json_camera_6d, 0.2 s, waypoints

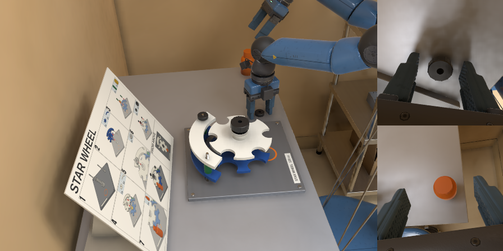R 236 -328 1284, -54 69 48, -11 -62 77, 84. L 227 -44 1182, 7 76 65, 95 -25 20, 54. Base. Camera 1611, -7 -76 -65
{"right": {"position": [0.236, -0.328, 1.284], "rotation": [-0.833, -0.368, -0.413, -0.109, -0.622, 0.775], "gripper": 0.084}, "left": {"position": [0.227, -0.044, 1.182], "rotation": [-0.310, -0.599, 0.738, 0.948, -0.249, 0.196], "gripper": 0.054}, "base": [0.000, 0.000, 0.000]}

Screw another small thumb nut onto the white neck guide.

{"right": {"position": [0.236, -0.328, 1.283], "rotation": [-0.833, -0.368, -0.413, -0.109, -0.623, 0.775], "gripper": 0.084}, "left": {"position": [0.227, -0.044, 1.181], "rotation": [-0.311, -0.600, 0.737, 0.948, -0.250, 0.196], "gripper": 0.014}, "base": [0.000, 0.000, 0.000]}
